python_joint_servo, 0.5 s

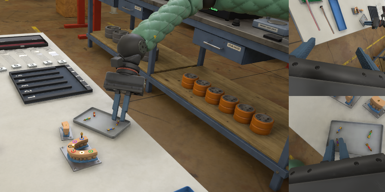R joints 85 80 -99 97 -72 40 -33, 782 -580 825, 50 40 -77, 62 -78 0, 12. L joints 60 33 -41 108 -101 78 24, 799 32 1055, 26 -69 -68, -65 -64 40, 110. Torso joints 580. Camera 1231 -39 1255, -63 -63 -45, -73 67 9
right.servo_j([1.480, 1.402, -1.725, 1.699, -1.253, 0.695, -0.578])
right.gripper.move(0.012)
left.servo_j([1.050, 0.570, -0.720, 1.889, -1.754, 1.366, 0.426])
left.gripper.move(0.110)
torso.move(0.580)

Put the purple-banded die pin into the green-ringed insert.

right.servo_j([1.474, 1.400, -1.725, 1.695, -1.248, 0.690, -0.584])
right.gripper.move(0.000)
